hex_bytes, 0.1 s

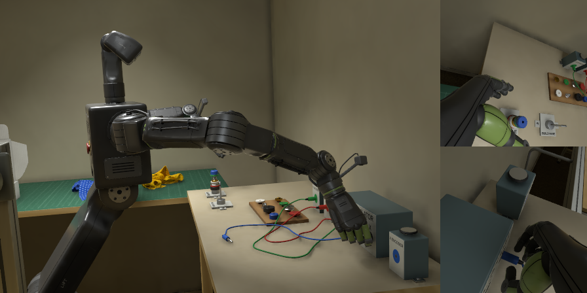R 347 432 1163, 34 89 30, 15 26 -95, 15, tips 17 26 106, 17 67 107, 6 45 69, -10 41 60, -22 40 55. L -43 278 1944, 3 51 -86, -83 -47 -30, 96, tips 15 12 123, 21 -106 124, 4 -106 125, -13 -107 122, -28 -104 102. Base. Camera 471, -1 14 99, 100 5 0

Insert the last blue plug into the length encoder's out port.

7D97B975B7E980C835DDF8008008007FF7EC8018007F88158017FF8138037F980F800800800800800800000800800800800800800800800800800800800800800800800800800
